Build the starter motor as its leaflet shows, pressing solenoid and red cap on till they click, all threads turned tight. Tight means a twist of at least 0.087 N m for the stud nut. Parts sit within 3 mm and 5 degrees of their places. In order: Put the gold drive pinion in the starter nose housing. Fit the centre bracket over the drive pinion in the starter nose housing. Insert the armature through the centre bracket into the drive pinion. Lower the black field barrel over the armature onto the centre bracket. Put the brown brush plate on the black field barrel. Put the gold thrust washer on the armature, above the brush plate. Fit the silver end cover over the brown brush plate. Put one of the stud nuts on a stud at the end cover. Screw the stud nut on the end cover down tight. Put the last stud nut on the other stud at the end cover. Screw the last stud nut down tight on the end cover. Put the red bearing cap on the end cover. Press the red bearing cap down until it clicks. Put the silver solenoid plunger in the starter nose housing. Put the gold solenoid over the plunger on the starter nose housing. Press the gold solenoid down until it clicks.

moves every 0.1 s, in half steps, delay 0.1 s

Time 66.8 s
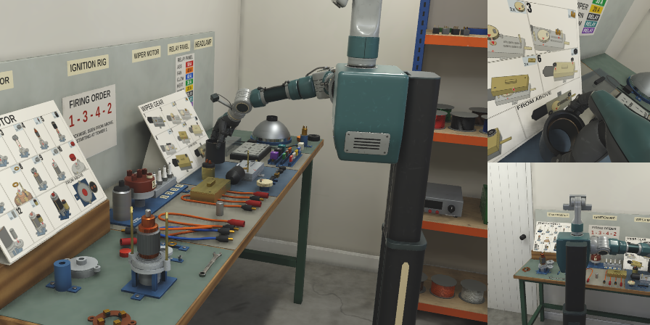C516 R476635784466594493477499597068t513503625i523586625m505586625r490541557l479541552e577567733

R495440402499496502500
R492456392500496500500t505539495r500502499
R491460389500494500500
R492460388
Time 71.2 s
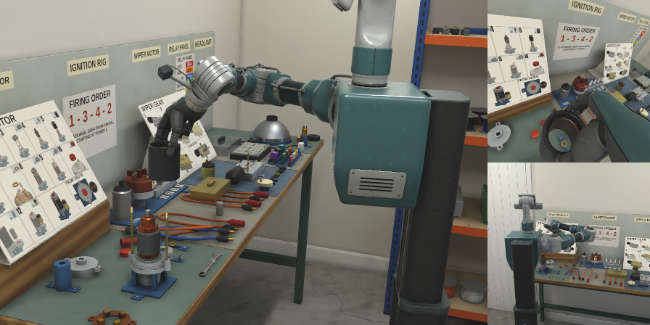C516 R455590573467593486461499592068t514502625i524586625m506586626r490543555l478542551e510560628

B501551500
B501543500
B501535499
B501526499
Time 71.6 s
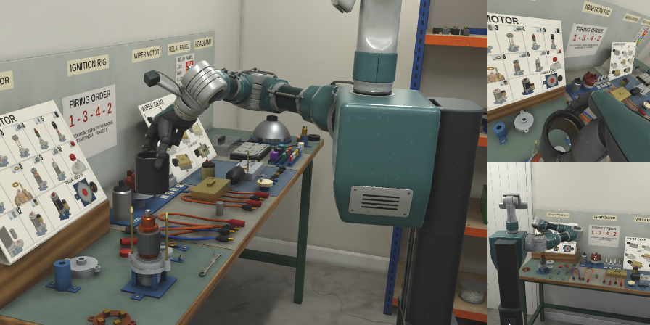C516 R452590552467593487461499592068t514502625i524586625m506586626r490543555l478542551e508560610

B501517500
hold
hold
hold
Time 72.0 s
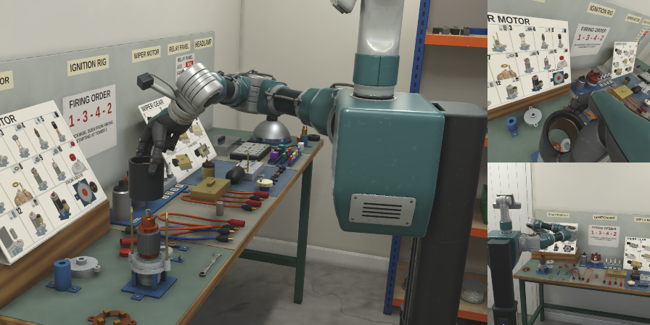C516 R451590546467593487461499592068t514502625i524586625m506586626r490543555l478542551e507560606

Rt505539494m500480495
hold
hold
hold
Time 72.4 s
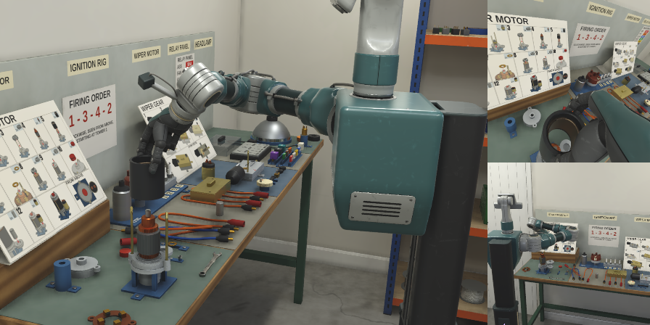C516 R451590547467593486461500592068t514502625i524586625m506586626r490543555l478542551e507560605

hold
hold
R508508503e510496510
R508524506e515494513
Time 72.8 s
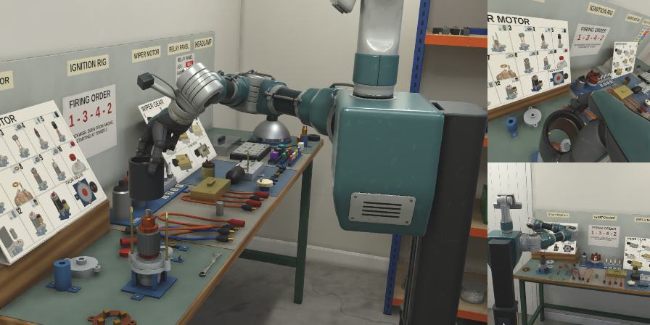C516 R451590547466593486461500592068t515502624i524586625m506585626r490543555l478542551e507560606

R508530506
R506524502
R506512499
hold
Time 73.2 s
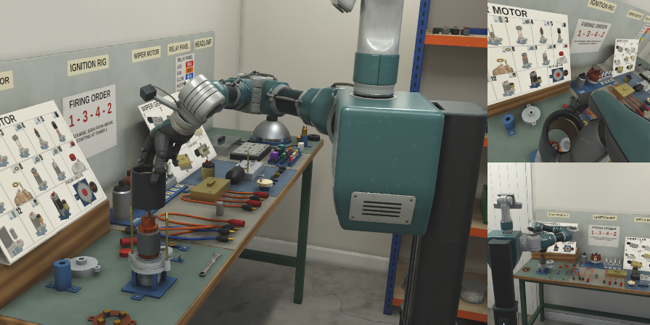C516 R452597548467593486461500592068t515502624i524586625m506585626r490543555l478542551e509561607

hold
R502492497
R502498497
R502502497
